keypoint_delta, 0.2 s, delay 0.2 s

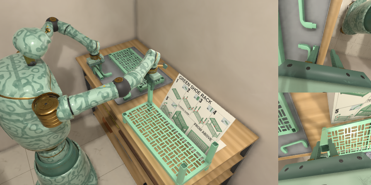R 63 843 961, -1 100 -1, 55 0 -83, 24. L -308 915 1214, 0 100 0, -85 0 -53, 40. Base. Camera 1825, -1 68 73, 100 1 0

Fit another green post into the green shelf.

R503506500510499478484499519 L503501501499499500499500500
